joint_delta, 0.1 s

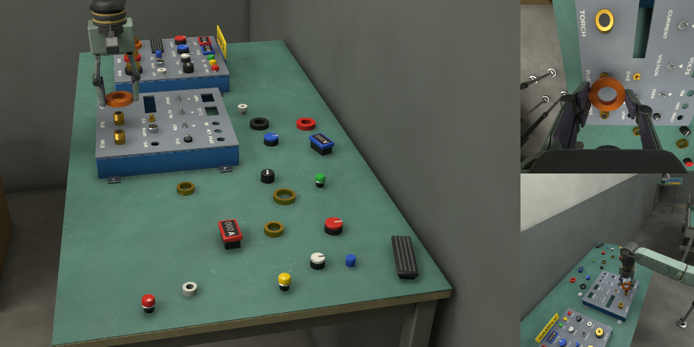R joints -59 105 86 86 75 95 80, 766 144 125, 0 -1 -100, 95 -30 0, 53. Torso joints 619. Base. Camera 423 -1030 664, 43 74 -52, 87 -50 1

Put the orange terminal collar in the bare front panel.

R493492509437515505570494
